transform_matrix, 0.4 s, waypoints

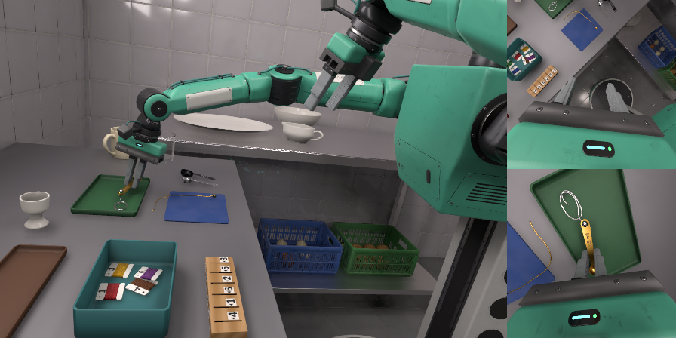R 830 -26 33, 21 8 -97, 98 -7 21, 10. L 413 140 314, 31 -31 -90, -69 -72 1, 60. Camera 529 775 376, -1 -95 -31, -99 -4 13
right matrix: 0.050 0.976 0.212 0.830 0.995 -0.068 0.076 -0.026 0.088 0.207 -0.974 0.033; gripper: 0.010
left matrix: 0.650 -0.692 0.315 0.413 -0.619 -0.722 -0.309 0.140 0.441 0.006 -0.898 0.314; gripper: 0.060

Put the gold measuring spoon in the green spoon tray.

right matrix: 0.064 0.976 0.209 0.835 0.997 -0.070 0.018 -0.047 0.032 0.208 -0.978 0.022; gripper: 0.008
